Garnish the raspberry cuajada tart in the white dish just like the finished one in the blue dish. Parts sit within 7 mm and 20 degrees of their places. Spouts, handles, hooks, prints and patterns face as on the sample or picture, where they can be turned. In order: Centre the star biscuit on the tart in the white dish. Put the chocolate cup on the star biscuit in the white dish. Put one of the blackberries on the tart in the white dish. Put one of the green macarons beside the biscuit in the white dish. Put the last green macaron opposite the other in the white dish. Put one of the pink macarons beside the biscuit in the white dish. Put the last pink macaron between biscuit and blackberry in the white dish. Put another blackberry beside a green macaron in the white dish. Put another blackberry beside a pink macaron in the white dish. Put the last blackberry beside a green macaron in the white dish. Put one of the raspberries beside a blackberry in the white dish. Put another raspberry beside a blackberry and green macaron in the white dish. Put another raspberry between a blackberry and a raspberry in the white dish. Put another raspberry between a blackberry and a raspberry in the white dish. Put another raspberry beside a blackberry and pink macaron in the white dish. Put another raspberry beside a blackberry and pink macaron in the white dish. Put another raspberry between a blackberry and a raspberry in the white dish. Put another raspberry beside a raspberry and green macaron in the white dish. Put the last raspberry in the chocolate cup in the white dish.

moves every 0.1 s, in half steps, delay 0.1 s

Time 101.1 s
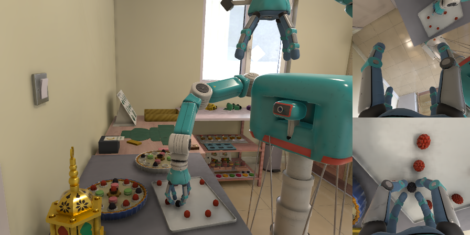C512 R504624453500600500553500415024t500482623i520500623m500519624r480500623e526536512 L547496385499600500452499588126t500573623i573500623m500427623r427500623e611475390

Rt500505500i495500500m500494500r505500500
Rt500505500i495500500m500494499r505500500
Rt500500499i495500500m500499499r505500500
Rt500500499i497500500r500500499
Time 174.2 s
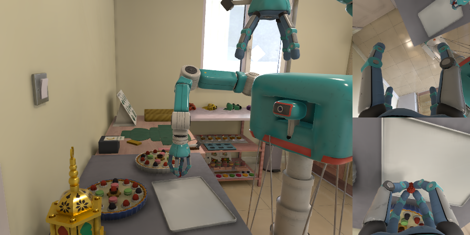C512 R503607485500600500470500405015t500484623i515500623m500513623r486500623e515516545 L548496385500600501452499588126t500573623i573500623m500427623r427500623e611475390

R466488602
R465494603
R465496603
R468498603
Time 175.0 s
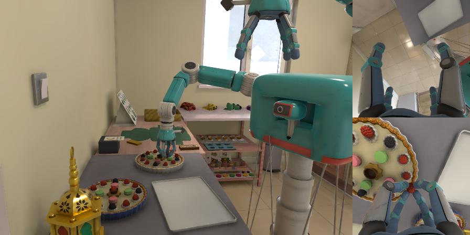C512 R488606530500600500470500405015t500484623i515500623m500513623r486500623e520512580 L548496385499600500452499588126t500573623i573500623m500427623r427500623e611475390

R469502594e521502551
R472508580e517504538
R481514564
R487516538
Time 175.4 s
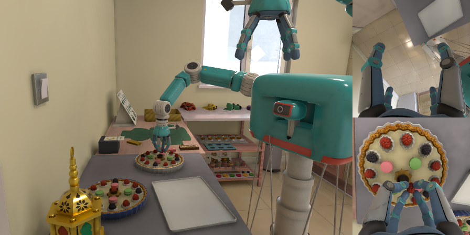C512 R483608547500600500470500405015t500484623i515500623m500513623r486500623e524513589 L547496385499600500452499588126t500573623i573500623m500427623r427500623e611475390

R494516520
R500510504
hold
hold
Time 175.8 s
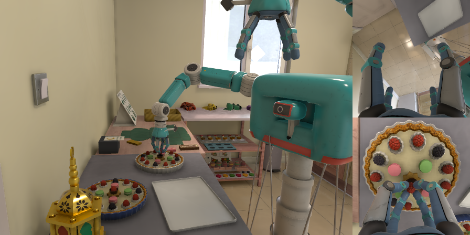C512 R482611550500600500470500405015t500484623i515500623m500513623r486500623e524514589 L547496385499600500452499588126t500573623i573500623m500427623r427500623e611475390

R502496501
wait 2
R500504500
R500512500
R500512500
R500506500m501496499
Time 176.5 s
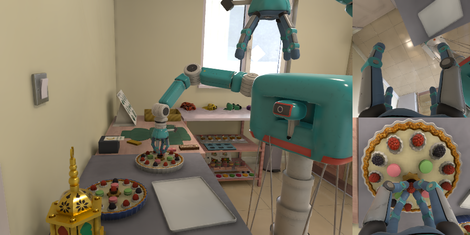C512 R482613550500600501470501405015t500484623i515500623m500513623r486500623e524516589 L547496385499600500452499588126t500573623i573500623m500427623r427500623e611475390

hold
hold
R502498501
hold
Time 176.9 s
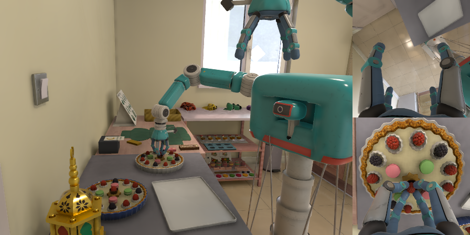C512 R482614550500600501470501405016t500485622i515500623m500513623r486500623e523516588 L547496385499600500452499588126t500573623i573500623m500427623r427500623e611475390

Rt500502499i497500498m501497498r503500498
R502496501t500501500i499500500m500499500r501500500
Rt500499500i501500500m500501500r499500500
Rt500498500i502500500m500502500r498500500
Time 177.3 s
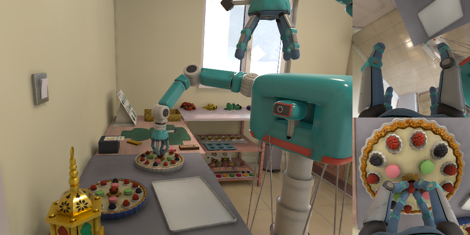C512 R482614550500600501470501405017t500484623i516500623m500514624r485500623e524516588 L547496385499600500452499588126t500573623i573500623m500427623r427500623e611475390

R502496501t500496500i503500500m500503500r497500500
R502492501t500495500i504500500m500505500r496500500
R502488501t500491500i509500500m500512500r490500500
R500480500
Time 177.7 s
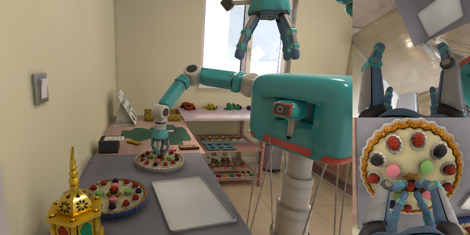C512 R482613550500600501470501405027t500478623i520500623m500519623r481500623e524515589 L547496385499600500452499588126t500573623i573500623m500427623r427500623e611475390

R502472501
R504456500r496500500
R509438496i502500500m500501500
R523422487
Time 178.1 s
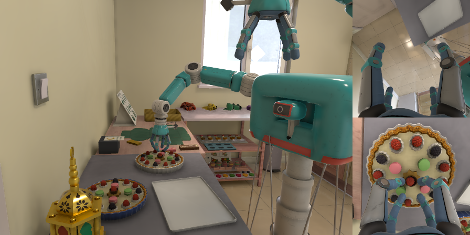C512 R483604549500600500470500405040t500474623i526500623m500527623r474500623e526511591 L547496385500600500452499588126t500573623i573500623m500427623r427500623e611475390

R537416476e520456515
R557426464
R573442454
R585462449
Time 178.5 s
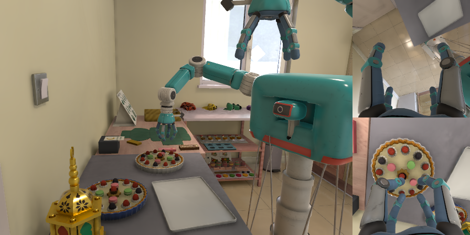C512 R494589541500600500470500405040t500474623i527500623m500527623r473500623e530503595 L548496385499600501452499588126t500573623i573500623m500427623r427500623e611475390

R589478445
R590488443
R591494441
R590498443e481488459
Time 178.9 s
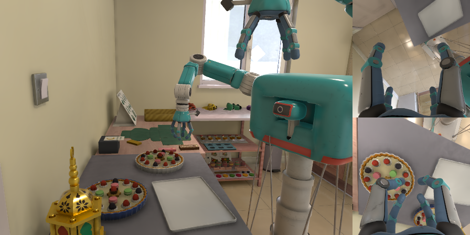C512 R513586529500600501470501405040t500474623i527500623m500527623r473500623e529501591 L548496385500600500452499588126t500573623i573500623m500427623r427500623e611475390

R586498447
R572496456
R559498465
R540498475
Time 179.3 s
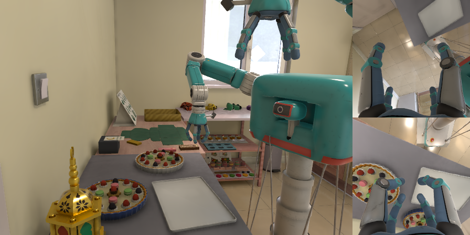C512 R528586518499600501470501405040t500474623i527500623m500527623r473500623e525499582 L548496385499600500452499588126t500573623i573500623m500427623r427500623e611475390

R526498484
R514498494
R505498498
hold
